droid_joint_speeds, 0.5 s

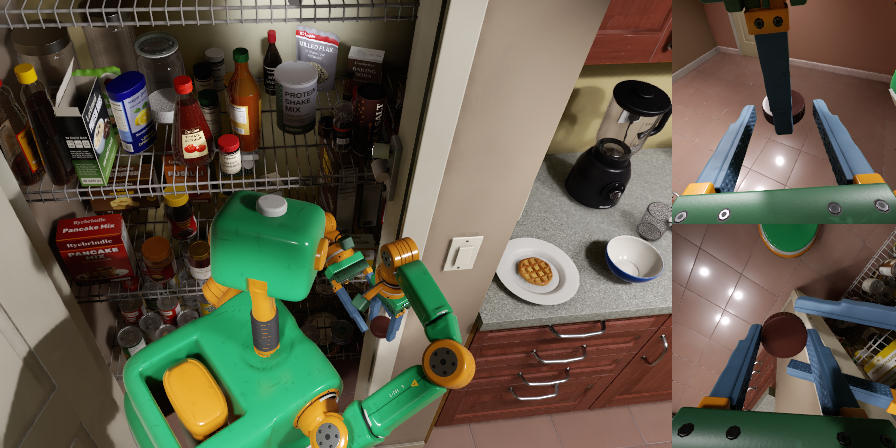R joints 125 18 -90 94 -55 97 -99, 302 -34 1216, -2 1 -100, 4 100 1, 45. L joints 37 24 -10 123 -81 89 -23, 302 -14 1219, -4 -94 -35, -100 4 2, 59. Torso joints 925. Camera -189 -448 2213, 43 51 -74, 80 -60 5

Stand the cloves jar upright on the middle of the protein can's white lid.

[0.00, 0.07, 0.06, 0.01, -0.01, 0.08, -0.21, 0.56, -0.31, 0.55, 0.82, 0.14, 0.37, 0.07, 0.25, 0.30, 0.000]
